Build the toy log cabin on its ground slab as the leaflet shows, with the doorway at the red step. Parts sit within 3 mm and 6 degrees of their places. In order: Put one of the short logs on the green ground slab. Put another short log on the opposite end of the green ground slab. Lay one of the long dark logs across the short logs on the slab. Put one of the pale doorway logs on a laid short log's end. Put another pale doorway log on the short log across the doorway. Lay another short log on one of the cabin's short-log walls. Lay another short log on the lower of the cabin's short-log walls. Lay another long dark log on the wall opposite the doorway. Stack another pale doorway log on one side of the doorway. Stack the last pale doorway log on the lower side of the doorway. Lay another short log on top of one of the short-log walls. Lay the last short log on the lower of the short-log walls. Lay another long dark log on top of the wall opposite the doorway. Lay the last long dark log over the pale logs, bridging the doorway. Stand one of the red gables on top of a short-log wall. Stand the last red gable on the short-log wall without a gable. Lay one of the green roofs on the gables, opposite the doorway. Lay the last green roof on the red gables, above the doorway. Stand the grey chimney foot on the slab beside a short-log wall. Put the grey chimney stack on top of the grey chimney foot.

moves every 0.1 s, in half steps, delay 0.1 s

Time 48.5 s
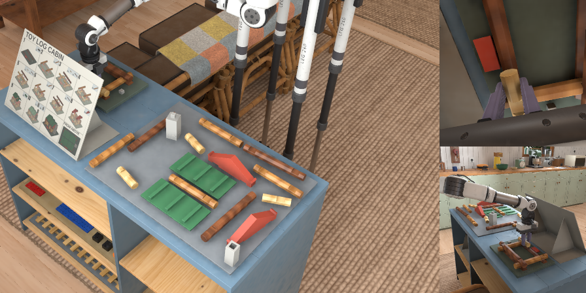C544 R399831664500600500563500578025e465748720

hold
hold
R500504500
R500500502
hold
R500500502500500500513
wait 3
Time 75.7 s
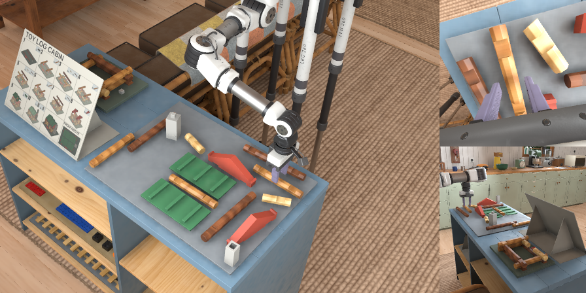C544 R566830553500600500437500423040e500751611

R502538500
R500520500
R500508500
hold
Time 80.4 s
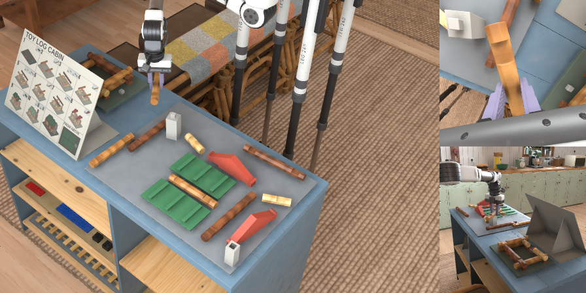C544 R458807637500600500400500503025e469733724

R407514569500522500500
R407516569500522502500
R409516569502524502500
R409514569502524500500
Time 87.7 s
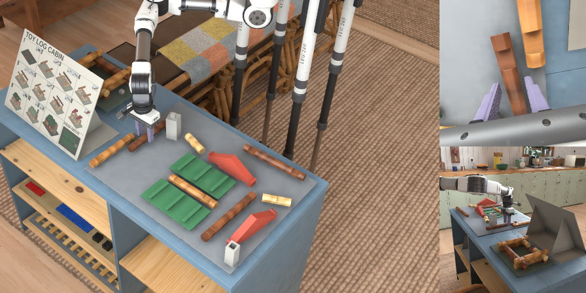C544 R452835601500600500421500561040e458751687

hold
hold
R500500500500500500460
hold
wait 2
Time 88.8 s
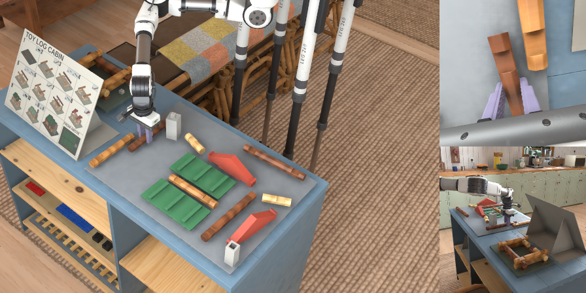C544 R452837601500600500421500561025e458752687

R500458500
R500450502
R500456500
R500472500
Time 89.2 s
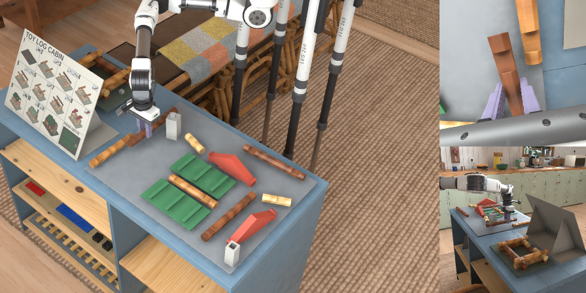C544 R452829601500600500421500561025e459748688

R500486500
hold
hold
hold
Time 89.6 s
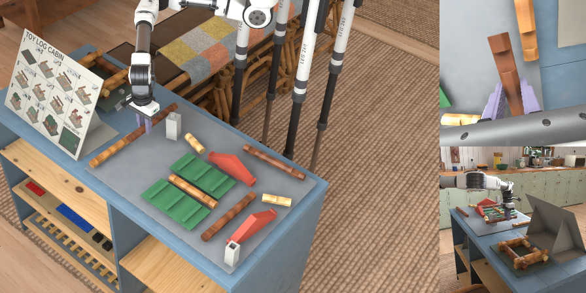C544 R452825601500600500421500561025e459746689

R499496518500492500500
R497490542500482500500e502496545
R492482572498468500500e506494572
R486480591498458500500
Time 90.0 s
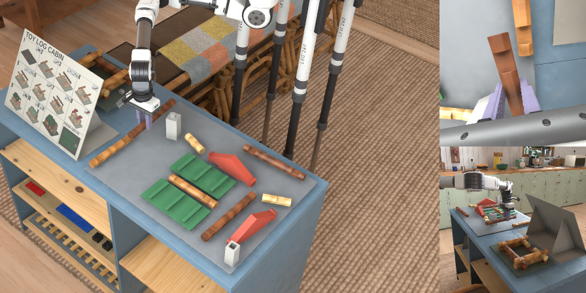C544 R452824606500600500416500554025e459745693

R476478601500452500500
R470478602500452500500
R462478601500450500500
R456480598500450500500
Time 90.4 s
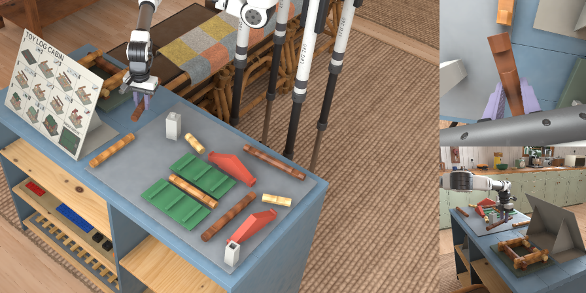C544 R447820627500600500403500523025e463743712

R451482595500450500500
R447486594500450500500
R445490594500450500500
R443496594500450500500
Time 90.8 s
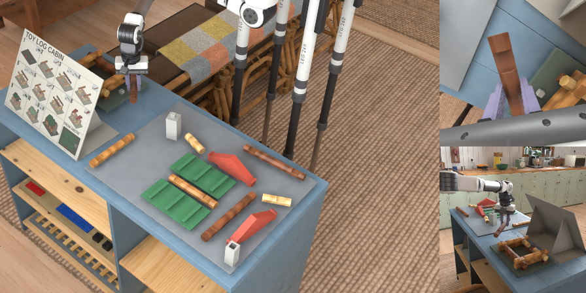C544 R436816650500600500401500483025e471742732

R443498594500448500500
R443500594500448500500
R445500592500448502500
R447500592500450502500
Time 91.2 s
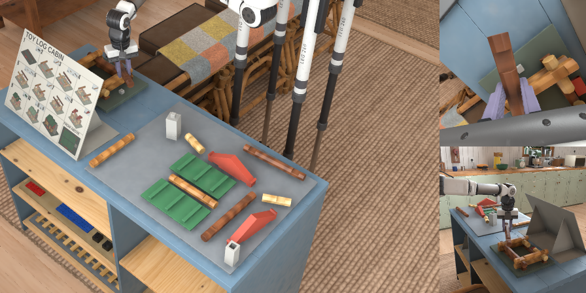C544 R426816667500600500412500453025e476743739

R452500591500452502500
R460504586500456500500
R472514564500466500500
R485524538500480500500
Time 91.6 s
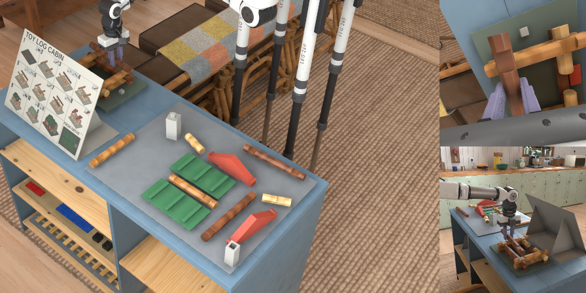C544 R417817686500600500432500427025e482745747

R493518515500490500500
hold
hold
hold
R500512500
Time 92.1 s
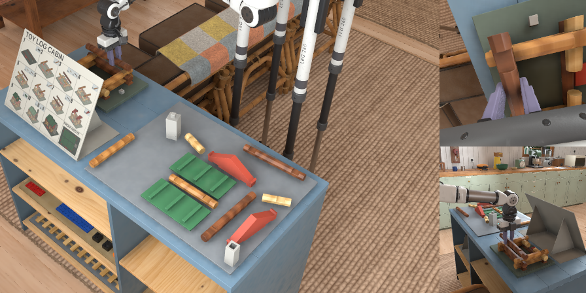C544 R416819689501600500437500423025e483747748

R500524502
R502524502
R500516500500500502500
R500514498
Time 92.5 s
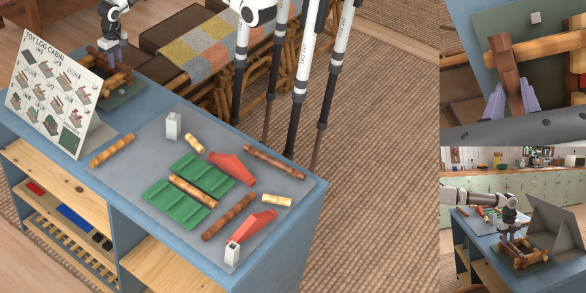C544 R416823689501600500437500423025e482749748

R500514500
R502510500
hold
hold
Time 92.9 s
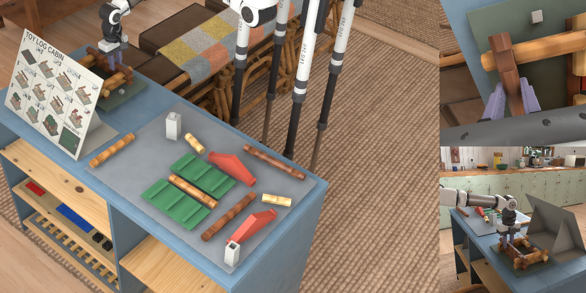C544 R416825689499600500437500423025e482750748

R500504500500502498512
hold
hold
R500502500498500500500
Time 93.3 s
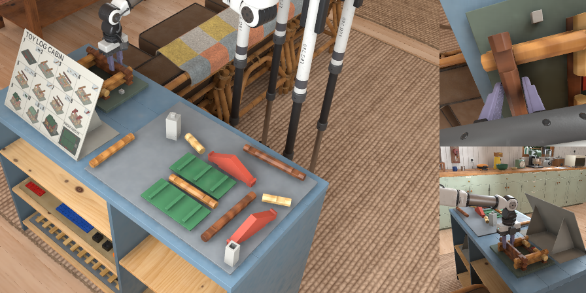C544 R416826689500600501436500423037e482750748

hold
hold
R500488500
R500468500
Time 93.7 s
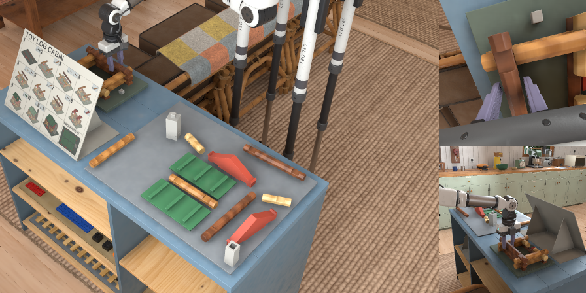C544 R416825689500600500436500423037e482750748

R505450495
R513442486
R528450468500502500503
R548468445500506498500
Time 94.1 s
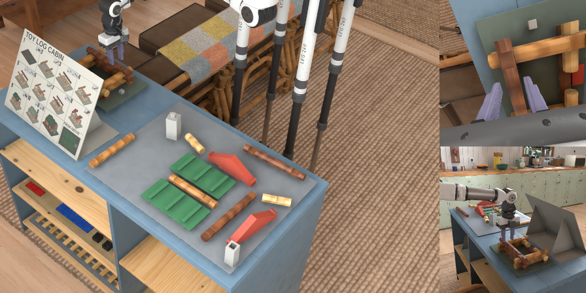C544 R417815687499600500436500423037e483745748

R566484426500506498500
R571490417500506500500
R574490415500506500500
R576490414500506500500e477494470
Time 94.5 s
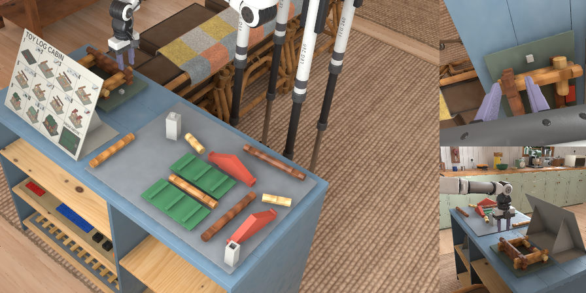C544 R430812672499600500433500426040e482741746

R576490414500506498500
R576492414500506498500
R574490415500506500500
R576490414500508500500
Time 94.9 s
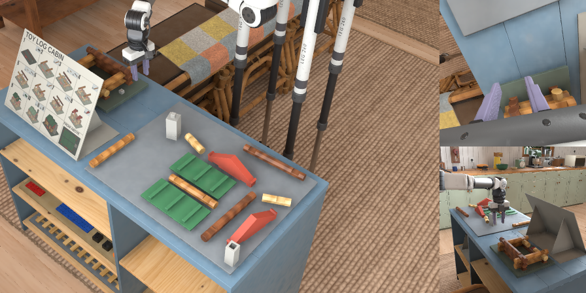C544 R446810654500600500430500429040e477739739

R576490414500508498500
R576490414500506498500
R576490414500506500500
R576490414500506500500
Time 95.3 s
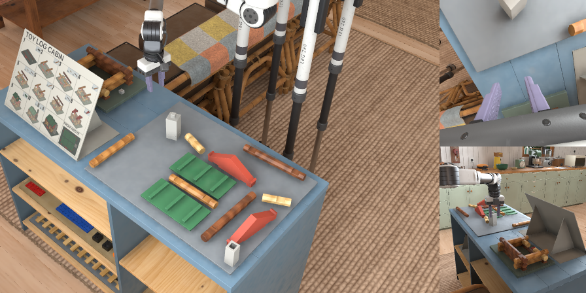C544 R461808635500600500426500433040e470736726

R574490413500506500500
R574492413500506500500
R576496414500506500500
R576500414500506498500
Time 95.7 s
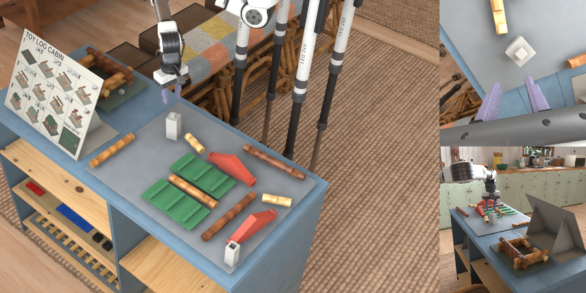C544 R476806617499600501423500436040e463733708

R571514419498506498500
R564538426498506500500
R558562437500506500500
R553578442500504500500
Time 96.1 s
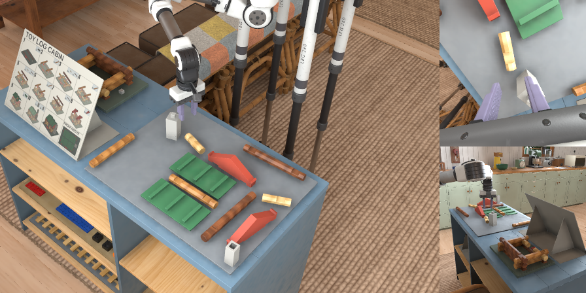C544 R490811600500600500420500439040e461734686

R543576453500504500500
R530564467
R518540481
R507518493
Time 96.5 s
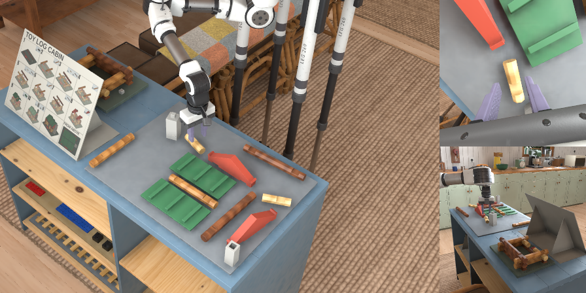C544 R498826591500600501419500441040e461742671

R500504498
hold
hold
R500524500
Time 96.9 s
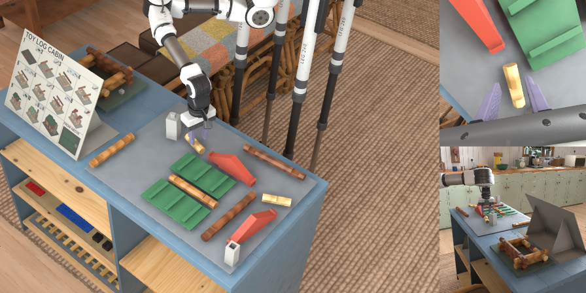C544 R498827591500600500419500441040e461744669

R500548500
R500552500
R500538500
R500520502
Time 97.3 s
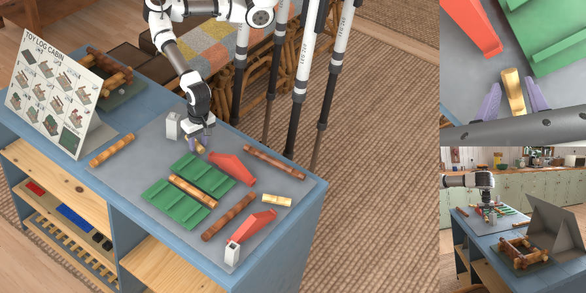C544 R498835591500600500419500441040e461748668

hold
hold
R500500500500500500460
hold
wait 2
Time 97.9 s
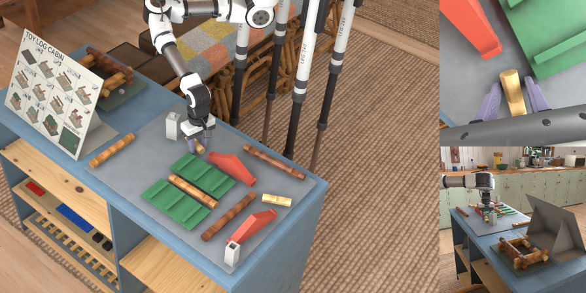C544 R498837591500600500419500441040e461749667

hold
hold
R500498500
R500488500
R500476500
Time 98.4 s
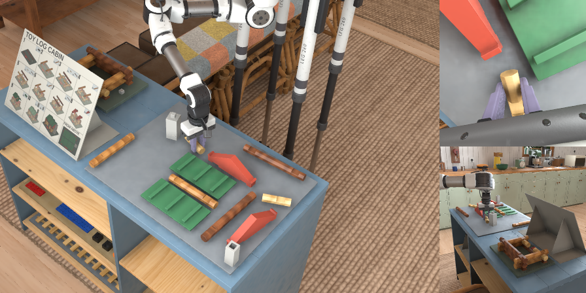C544 R498837591500600500419500441025e461749667

R500460500
R498450500
R500456500e501482508
R500470500e498492510
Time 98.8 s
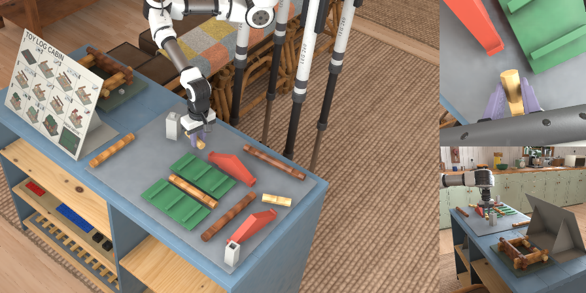C544 R498829591500600500419500441025e461745669

hold
R500496500
hold
hold
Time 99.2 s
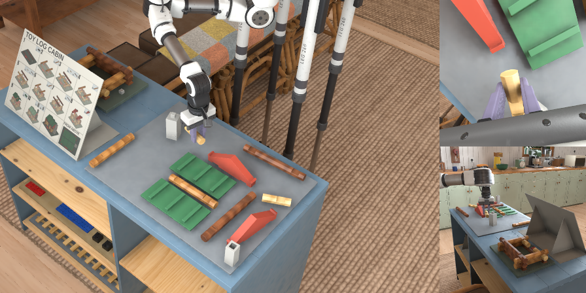C544 R498826591500600500419500441025e461744670

R498480502
R493456503
R488426508
R481412513
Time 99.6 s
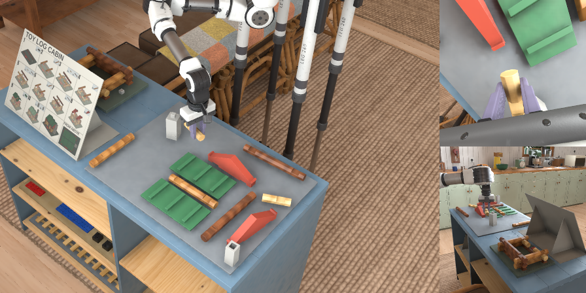C544 R498820591500600500419500441025e461742671

R468422523500498500500
R451446534500496500500
R431472549500496500500
R417490558500496500500
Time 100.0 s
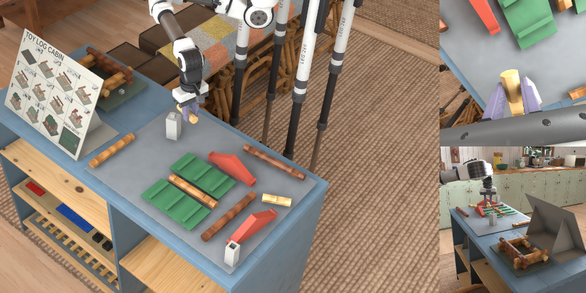C544 R490805597500600500420500440025e461734680

R409500565500494500500
R409502565500494500500
R409502565500494500500
R409504565500494500500
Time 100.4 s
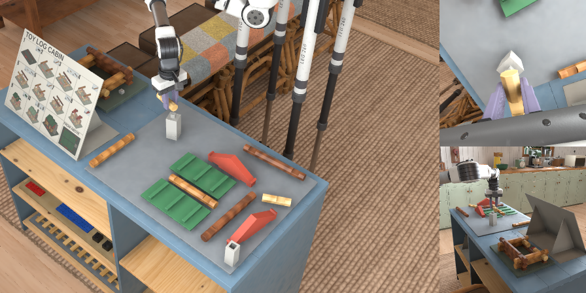C544 R469805613500600500423500436025e462735702

R409508565
R409510565500496500500
R409512565500494500500
R409512565500494502500
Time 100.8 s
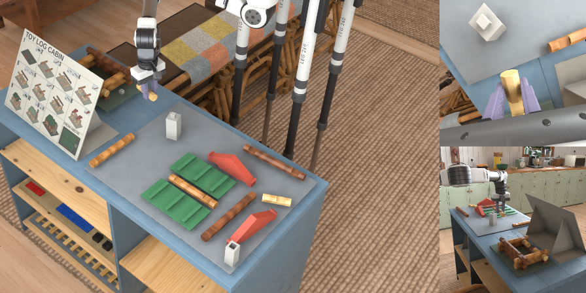C544 R451807627501600500425500433025e465738716

R410512563500494502500
R410512563500494500500
R409512565500494500500
R409512565
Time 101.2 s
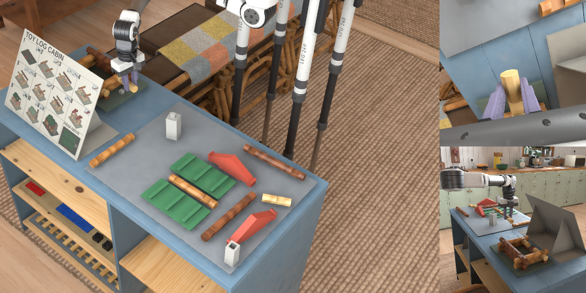C544 R435809639501600500428500431025e467740722

R409512565500496502500
R412512564500494502500
R412512564500494502500
R410510563500494500500
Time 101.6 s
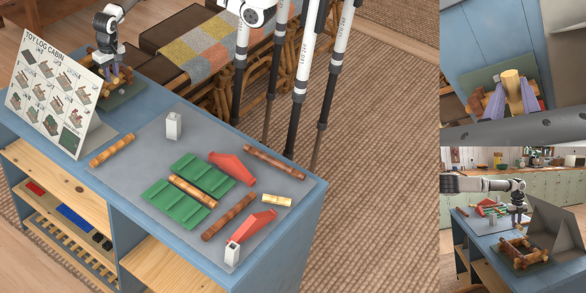C544 R416811653500600500431500428025e468743726

R410510563500494500500
R410512563500494502500
R412512564502494502500
R412512564
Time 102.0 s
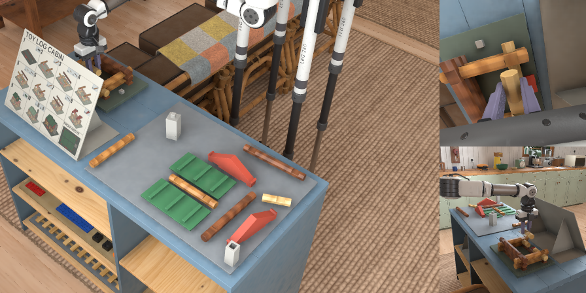C544 R396814668501600500434500425025e467748724

R414514560500496502500
R422518553500496502500
R445524537500496502500
R468530521
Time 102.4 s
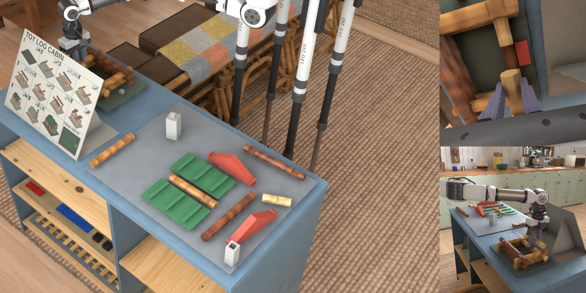C544 R382816679501600499436500423025e464751718

R484520507
R494508501
R500500500
hold
